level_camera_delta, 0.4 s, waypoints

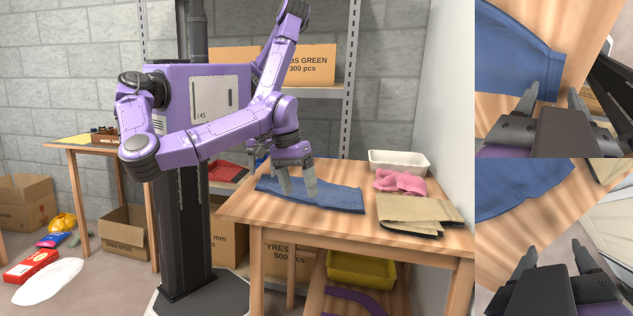R 152 305 760, 25 97 -8, 64 -23 -74, 70. L 81 343 1030, 4 99 11, -95 0 31, 59. Base. Camera 393, 0 28 96, 100 1 0

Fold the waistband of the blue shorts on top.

R500500500 L500530500497500491497
